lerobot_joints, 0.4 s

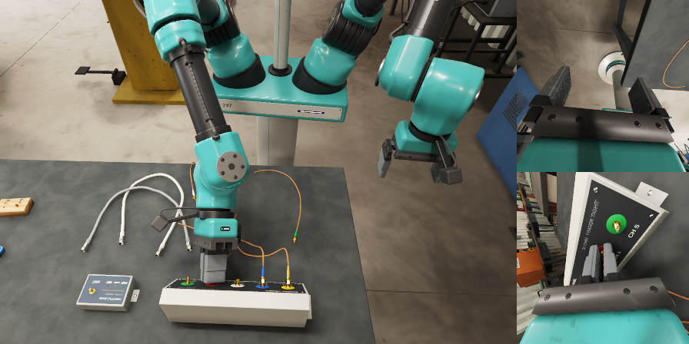R joints -15 56 82 60 -22 170, 802 -45 65, 81 8 -58, -44 -57 -70, 7. L joints -2 26 112 -28 46 22, 566 315 149, 0 0 -100, 0 -100 0, 94. Camera 1048 82 633, -67 -10 -74, -14 99 -1
{"right_j1.pos": -15.2, "right_j2.pos": 56.3, "right_j3.pos": 82.2, "right_j4.pos": 60.2, "right_j5.pos": -22.2, "right_j6.pos": 169.9, "right_grip.pos": 8, "left_j1.pos": -1.5, "left_j2.pos": 26.1, "left_j3.pos": 112.2, "left_j4.pos": -28.5, "left_j5.pos": 46.0, "left_j6.pos": 22.3, "left_grip.pos": 100}

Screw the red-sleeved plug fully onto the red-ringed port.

{"right_j1.pos": -15.0, "right_j2.pos": 56.2, "right_j3.pos": 81.8, "right_j4.pos": 62.4, "right_j5.pos": -21.7, "right_j6.pos": 140.7, "right_grip.pos": 24, "left_j1.pos": -1.5, "left_j2.pos": 26.0, "left_j3.pos": 112.2, "left_j4.pos": -28.5, "left_j5.pos": 46.0, "left_j6.pos": 22.3, "left_grip.pos": 100}
